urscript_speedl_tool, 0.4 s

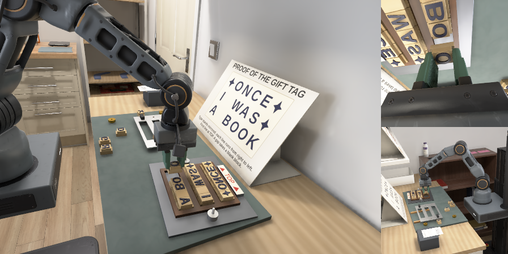R -17 346 489, 0 100 0, -95 1 -32, 27. Base. Camera 421, 4 45 89, 100 -8 0

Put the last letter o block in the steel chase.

speedl(in_tool([0.006, 0.001, 0.047, 0.00, 0.03, 0.00]), a=5)
rq_move(206)
set_base([0.000, 0.000, 0.000])
